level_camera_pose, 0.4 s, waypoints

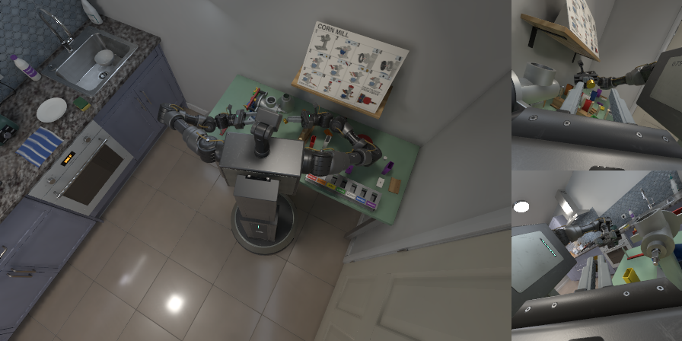R 134 1265 831, -99 -15 -5, -10 38 92, 7. L -55 1256 841, 96 -25 -8, -12 -17 -98, 48. Base. Camera 1489, -4 92 38, 100 5 0
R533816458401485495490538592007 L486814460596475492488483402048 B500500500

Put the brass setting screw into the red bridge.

R552809466408462490476535591000 L501813458596473505492455411048
